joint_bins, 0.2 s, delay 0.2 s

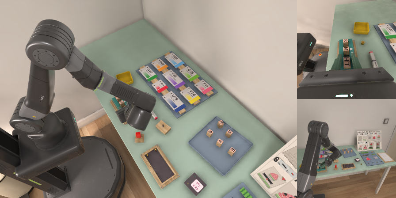R joints 27 45 90 42 82 37, 428 -75 853, -9 78 -62, 99 11 0, 30. Torso joints 390. Base. Camera 378 -638 1651, 17 56 -81, 90 -43 -11

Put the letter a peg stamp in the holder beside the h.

135 119 122 130 127 136 70 128 128 128 128
